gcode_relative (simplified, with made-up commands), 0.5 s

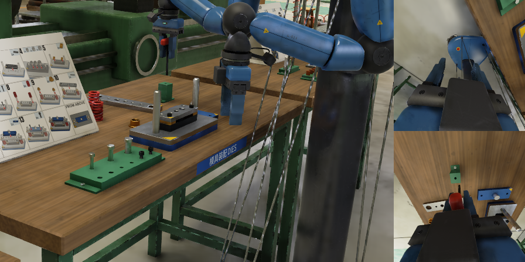R 216 -536 168, -2 0 -100, -71 71 1, 22. L 284 136 154, 0 0 -100, -14 -99 0, 65. Base. Camera 863 1323 529, -37 -88 -30, -93 36 7

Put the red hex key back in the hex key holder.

T1 G91 G1 X-9.6 Y-21.2 Z-23.6 A0.5 B-1.6 C-4.6 S0.0
